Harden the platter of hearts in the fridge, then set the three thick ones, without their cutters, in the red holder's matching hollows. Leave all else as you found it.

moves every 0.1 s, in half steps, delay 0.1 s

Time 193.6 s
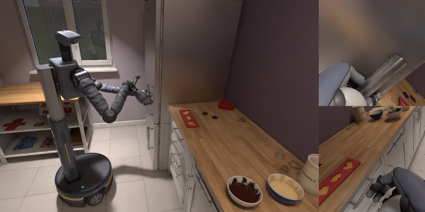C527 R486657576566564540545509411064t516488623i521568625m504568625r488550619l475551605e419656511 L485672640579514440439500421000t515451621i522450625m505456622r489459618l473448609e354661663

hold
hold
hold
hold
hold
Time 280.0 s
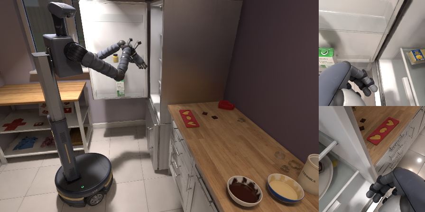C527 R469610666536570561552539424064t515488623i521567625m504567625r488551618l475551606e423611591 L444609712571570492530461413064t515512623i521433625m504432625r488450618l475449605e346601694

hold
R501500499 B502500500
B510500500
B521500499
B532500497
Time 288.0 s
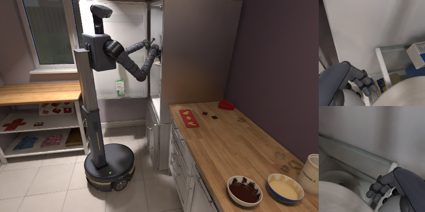C527 R528614685544570556542539418065t515488623i521567625m504567625r488550618l475551606e463624629 L498614772569570483517461410064t512511623i521433626m504432625r488450618l475449605e395600744

hold
R503502500 L501500499
R501502499 L501500499
R501500499
hold
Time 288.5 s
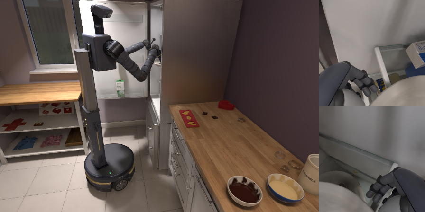C527 R528615685544570556542539418065t515488623i521567625m504567625r488550618l475551606e463624629 L499615772569570483517461410064t512511623i521433626m504432625r488450618l475449605e395600744

hold
R511500503 L513500505
R523500506500502500500 L524500510500502500500
R534500509 L536502515
R541502511500502500500 L544502516500502500500
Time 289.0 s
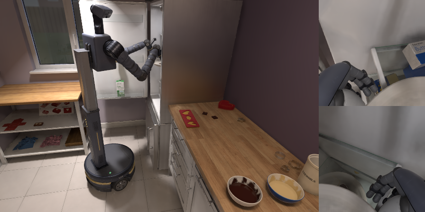C527 R532615685544571555541539417065t515488623i521567625m504567625r488550618l475551606e464623629 L502615773569571482517461409064t512511623i521433626m504432625r488450618l475449605e398598743

R544502511500504500500 L546502517500502500500
R541502511 L545500518500502500500
R535500513 L544500516501502499500
R528502515500502500500 L539500512501502499500
R520502515 L531502503
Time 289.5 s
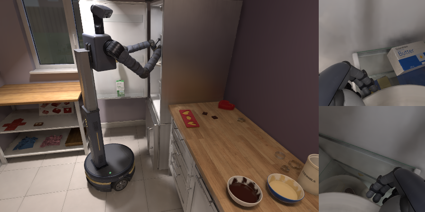C527 R542615689545571554539539417065t515488623i521567625m504567625r488550618l475551606e468618632 L514615778568570480514461409064t512511623i521433626m504432625r488450618l475449605e409589738

R511502514 L523502495
R508502514 L517502492
R507502513 L514500492
L509502495
R500500503
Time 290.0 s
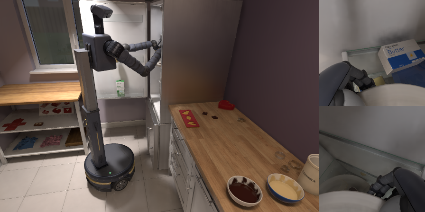C527 R546616692546571554539539416065t515488623i521567625m504567625r488550618l475551606e470614635 L520616777568570480514461409064t512512623i521433626m504432625r488450618l475449605e416583733

R500500500
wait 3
R497498500 L499498501
hold
L499498501
hold
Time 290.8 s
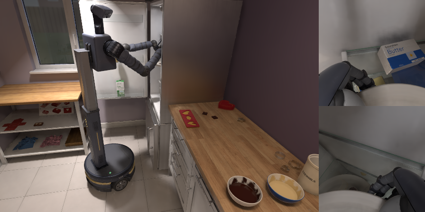C527 R545616693546571554539539416065t515488623i521567625m504567625r488550618l475551606e470614635 L520616777568570481514461409064t512512623i521433626m504432625r488450618l475449605e416583733

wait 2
Lt504481501i500512499m500514499
Lt505469503i500522492m501520490
Lt506454501i499522492m501520490
Lt506453493i500504499m501516488
Rr500499500 Lt505460490i499512492m500511489
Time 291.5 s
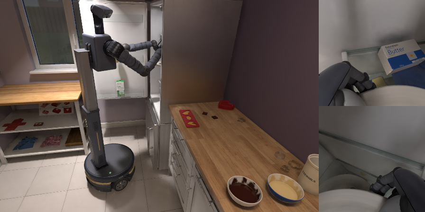C527 R545616693546571554539539416065t515488623i521567625m504567625r488551619l475551606e470614635 L520616777568570481514461409017t517483626i521450621m505451617r488450618l475449605e416583733

Rr500497499 Lt504468487i499515490m501509489
Rr500499499 L499498499t505457476i499515490m501515485
Rr500499499 Lt505456473m500515485
hold
Lt504458474i498515491
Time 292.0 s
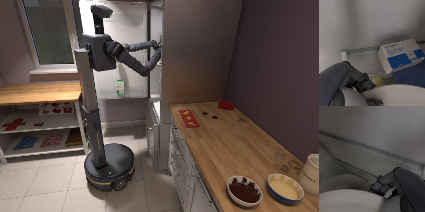C527 R545616693546571554539539416065t515488623i521567625m504567625r488550618l475551606e470614635 L520616777568570480514461409000t520463624i521451621m505452614r488450618l475449605e416583733

Lt504459475i498516490m500517484
hold
Rt500511502i500493500m500493500
Rt500530502i500479493m501480490
Rt500543501i500478492m501480489
Rt501548496i499481491m501481488
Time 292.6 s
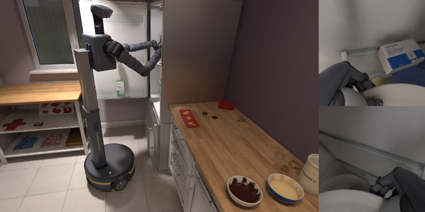C527 R545616693546571554539539416045t515499625i521559624m504559624r488550618l475551606e470614635 L520616777568570480514461409000t520462624i521450621m505451614r488450618l475449605e416583733

Rt503542492i499485491m501488489
Rt504529492i498481488m501486486
Rt506540481i499482487m501485485
Rt506540480m501484485
Rt504540480
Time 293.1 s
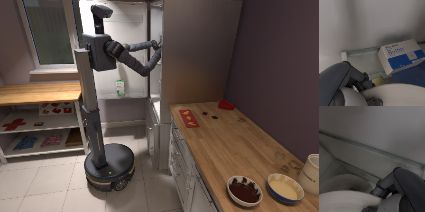C527 R546616693546571554539539416000t516534625i520548619m505546614r488550618l475551606e470615635 L520616777568570480514461409000t520462624i521450621m505451614r488450618l475449605e416583733

Rt502540480
Rt501540480
Rt500540480
hold
R497496500
R497492500502500496500 L500490497500500497500
R497486500502500493500 L499484496502500493500
R497484500502502490500 L497482497503498492500
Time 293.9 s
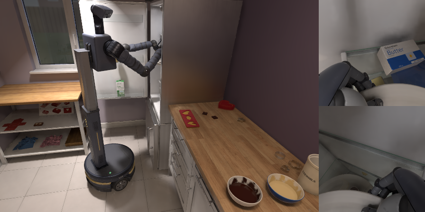C527 R546615693546569555540540417000t517535625i521548619m505546614r488550618l475551606e470615635 L520615777569569480513461409000t520462624i521450621m505451614r488450618l475449605e415584733

R496482501502502490500 L497484497503498492500
L497488497
R497494500
R497498500499500499500
hold
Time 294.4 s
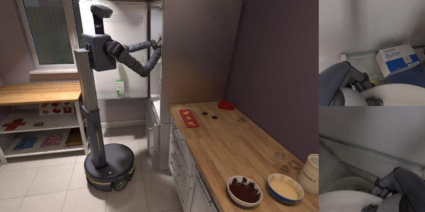C527 R545613693550566556541539418000t516535625i521548619m505546614r488550618l475551606e469616634 L520613777572566481511462408000t520462624i521450621m505451614r488450618l475449605e413587735

B499500500
B490500502
B475500505
B463500509
B461500510
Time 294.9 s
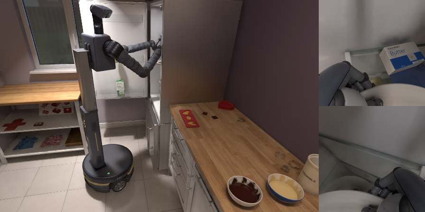C527 R542614691549567556542538418000t516535625i521548619m505546614r488550618l475551606e465616632 L516615776572567481512461409000t520462624i521450621m505451614r488450618l475449605e408587733

B468500508
B483500504
hold
hold
hold
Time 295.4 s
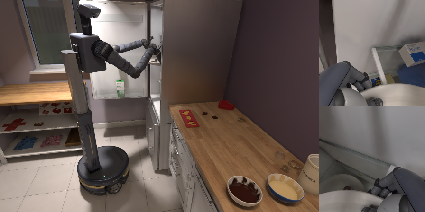C527 R526610684549565558544539419000t516535625i521548619m505546614r488550618l475551606e455616626 L498610768574566484513462408000t520462624i521450621m505451614r488450618l475449605e395587726

hold
hold
hold
hold
hold
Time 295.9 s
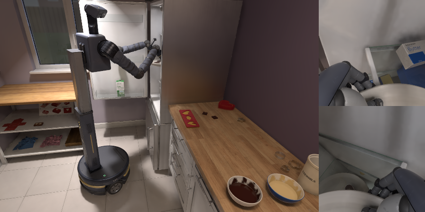C527 R531613688548566557544538419000t517535625i521548619m505546614r488550618l475551606e455617625 L504614772573567483514462409000t520462624i521450621m505451614r488450618l475449605e395588727

hold
R503490503500500500500e514488497 L501490501500500500500
R505482509e523486492 L507484507
R498466507e520482500 L498468504
R483452497499502499500e513482510 L486450494
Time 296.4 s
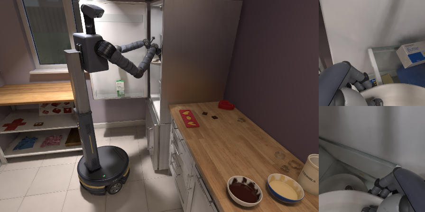C527 R529609686548566558544539419000t516535625i521548619m505546614r488550618l475551606e457615625 L502610770573566483513462409000t520462624i521450621m505451614r488450618l475449605e395587727

R475446491e508482511 L476444487
R476454490 L479454487501498499500
R487474495 L492474491
hold
hold
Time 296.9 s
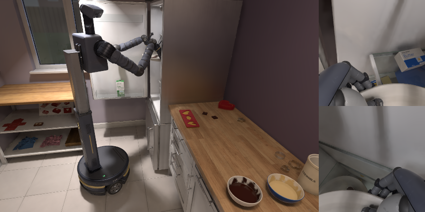C527 R526600685549565558544539419000t516535625i521548619m505546614r488550618l475551606e459611626 L498600769573566483513462408000t520462624i521450621m505451614r488450618l475449605e393585729

hold
hold
B493500503
B480500508
B465500514
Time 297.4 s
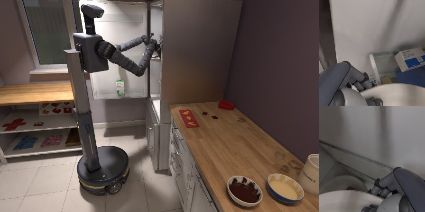C527 R525601685549566558544539419000t516535625i521548619m505546614r488550618l475551606e459611626 L497601769573566483514462409000t520462624i521450621m505451614r488450618l475449605e392585729

B453499520
B445499524
R475488488 L475486485 B440498525
B438498524
L486490486 B440499523
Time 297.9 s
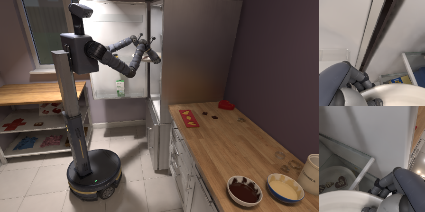C527 R499601681544566561550539423000t516535625i521548619m505546614r488550618l475551606e438612616 L464601762574566489521462410000t520462624i521450621m505451614r488450618l475449605e364587715

B447499519
B458499516
R521516516 L524518513 B471499512
L521518516 B485500505
R507506510 B492500500
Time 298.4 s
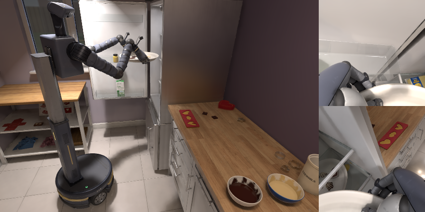C527 R476600673540565564555539426000t516535625i521548619m505546614r488550618l475551606e419611606 L436599751575566494526462411000t520462624i521450621m505451614r488450618l475449605e339586698

B487500495
B474500491
B460500487
B450501484
B442501481
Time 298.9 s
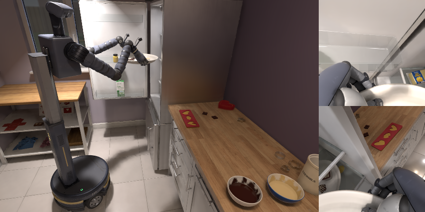C527 R472602663541566562553539424000t516535625i521548619m505546614r488550618l475551606e411612596 L435602743574567491524462411000t520462624i521450621m505451614r488450618l475449605e332586690

B438501480
B436501481
L479488481 B438501481
B443501483
L507502504 B451500485
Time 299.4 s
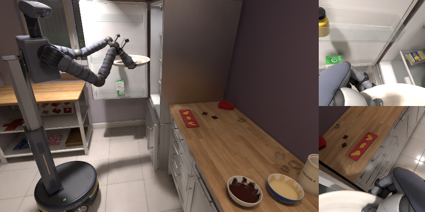C527 R449599623547565560548539421000t516535625i521548619m505546614r488550618l475551606e389613565 L417599706574566487517463409000t520462624i521450621m505451614r488450618l475449605e315588667

B462500488
L533530529 B476500491
B489500495
B498500494
B501500484
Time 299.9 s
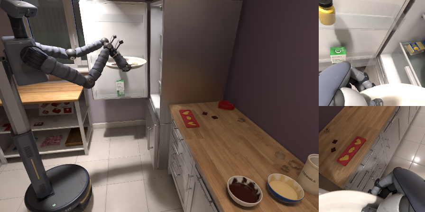C527 R443601611548566558545539419000t516535625i521548619m505546614r488550618l475551606e376611551 L414601695573566484514462409000t520462624i521450621m505451614r488450618l475449605e309586653

B501500469
R499498493499502499500 L503496489 B500500455
R504502493 L510500490500500500500 B500500444
R504502493 B500500435
L503496492 B501500429
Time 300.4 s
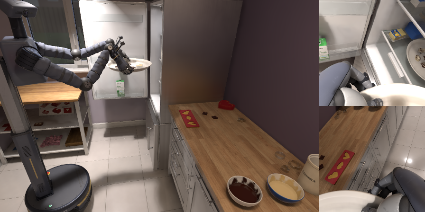C527 R452600585557565550532538413000t516535625i521548619m505546614r488550618l475551606e377611539 L435600672570566473500462408000t520462624i521450621m505451614r488450618l475449605e323586648

B501500425
L496494493 B500500425
B500500428
B501500434
L499496499 B501500442
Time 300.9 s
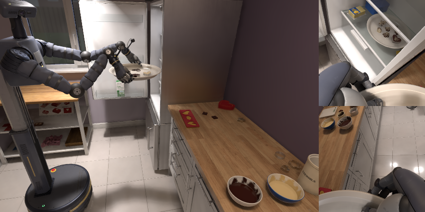C527 R457600536568565533507538408000t516535625i521548619m505546614r488550618l475551606e373612512 L465600624560566455475462411000t520462624i521450621m505451614r488450618l475449605e351585632

B500500452
L497498503 B500500465
R496496507 L494496503 B500500479
L493496504
R496496510 L496498507 B503500499
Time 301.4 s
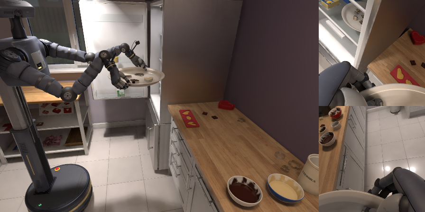C527 R455600511572565523495539408000t516535625i521548619m505546614r488550618l475551606e367611497 L475600597554566447463462415000t520462624i521450621m505451614r488450618l475449605e365585619

R497498508 B508500499
B514500496
L504502496 B519500494
B524500492
B529500491
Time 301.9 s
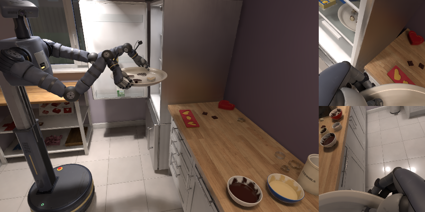C527 R461600511572565522494538408000t516535625i521548619m505546614r488550618l475551606e372611497 L482600596553566446462462416000t520462624i521450621m505451614r488450618l475449605e370586619

B533500489
B538499488
B542499487
B546499487
B549499486
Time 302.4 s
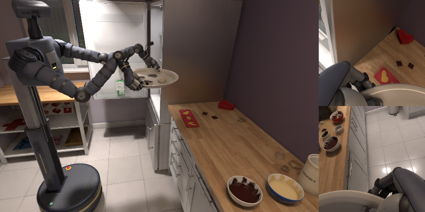C527 R479600504573565519490538408000t516535625i521548619m505546614r488550618l475551606e389611494 L504600589551566444458462418000t520462624i521450621m505451614r488450618l475449605e392586616

B553499484
B557499483
B559499482
B561499481
B564499480
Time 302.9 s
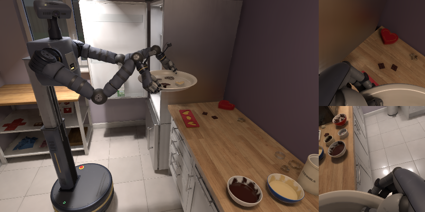C527 R506600494574565514484538409000t516535625i521548619m505546614r488550618l475551606e414611490 L536600577547566441453462420000t520462624i521450621m505451614r488450618l475449605e425586612

L499498496 B566499479
B567499479
L499498496 B567499479
R497498500 B568498478
B568498478
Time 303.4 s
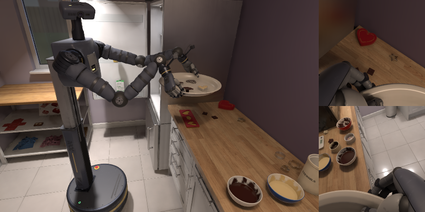C527 R540600477575565508476538411000t516535625i521548619m505546614r488550618l475551606e451611481 L578600558541566437446462425000t520462624i521450621m505451614r488450618l475449605e474586601

B568499480
B567499481
B566499479
B564498479
B562499481
